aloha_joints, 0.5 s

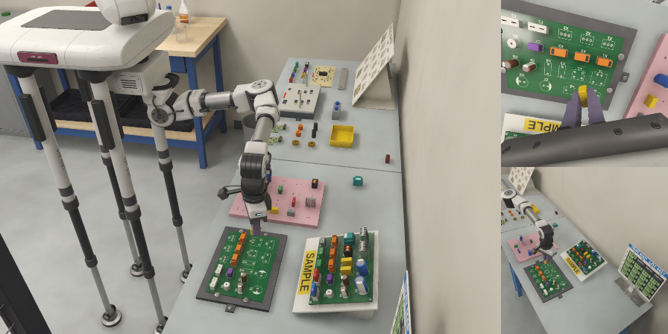R joints -5 103 93 93 77 86 68, 647 -359 83, 0 1 -100, -42 91 1, 11. Torso joints 630. Base. Camera 885 -1240 952, -22 78 -58, 97 24 -4
[-0.091, 1.790, 1.628, 1.622, 1.351, 1.509, 1.193, 0.10, 0.630, 0.000, 0.000, 0.000]

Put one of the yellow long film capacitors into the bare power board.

[0.145, 1.689, 1.688, 1.398, 1.439, 1.481, 1.607, 0.07, 0.630, 0.000, 0.000, 0.000]
